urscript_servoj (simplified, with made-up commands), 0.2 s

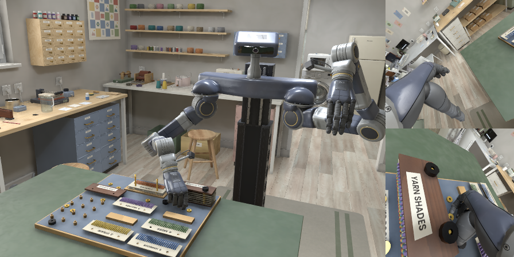R joints 59 52 -79 101 62 -69 -15, 485 -157 835, 0 0 -100, 68 74 0, 5, tips 17 32 106, 18 61 107, 6 44 67, -10 40 59, -21 39 54. L joints 60 100 -33 91 80 -115 26, 443 323 1211, 0 0 -100, -100 0 0, 96, tips 15 12 123, 21 -106 124, 4 -106 125, -13 -107 122, -28 -104 102. Torso joints 517. Base. Camera 1509 271 1482, -90 -34 -29, -36 93 3
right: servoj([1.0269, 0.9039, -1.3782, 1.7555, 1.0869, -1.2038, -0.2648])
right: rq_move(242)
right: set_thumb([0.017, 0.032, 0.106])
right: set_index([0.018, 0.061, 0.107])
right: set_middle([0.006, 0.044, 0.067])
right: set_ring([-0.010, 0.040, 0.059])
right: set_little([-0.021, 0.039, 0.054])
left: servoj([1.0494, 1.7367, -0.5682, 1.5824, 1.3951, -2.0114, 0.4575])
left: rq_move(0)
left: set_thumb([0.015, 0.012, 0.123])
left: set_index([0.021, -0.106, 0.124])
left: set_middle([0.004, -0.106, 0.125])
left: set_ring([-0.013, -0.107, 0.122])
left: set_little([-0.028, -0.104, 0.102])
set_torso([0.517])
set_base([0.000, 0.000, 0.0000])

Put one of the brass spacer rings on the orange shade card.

right: servoj([1.0160, 0.9258, -1.3546, 1.7678, 1.1020, -1.2287, -0.2466])
right: rq_move(255)
right: set_thumb([0.019, 0.043, 0.101])
right: set_index([0.020, 0.050, 0.102])
right: set_middle([0.006, 0.044, 0.064])
right: set_ring([-0.010, 0.041, 0.057])
right: set_little([-0.021, 0.040, 0.052])
left: servoj([1.0500, 1.7370, -0.5671, 1.5828, 1.3958, -2.0122, 0.4578])
set_base([0.000, 0.000, 0.0001])
